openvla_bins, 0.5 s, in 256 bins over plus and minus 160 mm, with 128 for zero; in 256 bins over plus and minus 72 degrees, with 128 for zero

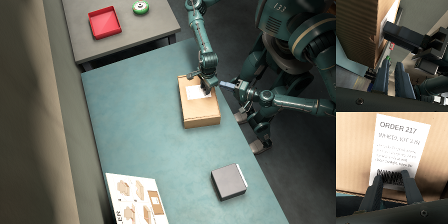R 179 -110 1413, 3 51 86, -50 -74 45, 33. L 257 -127 1382, -84 -33 44, -27 -45 -85, 11. Base. Camera 1290, -10 -48 -87

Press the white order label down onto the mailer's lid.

127 123 121 128 128 128 76 135 131 127 129 130 133 77 128 128 128
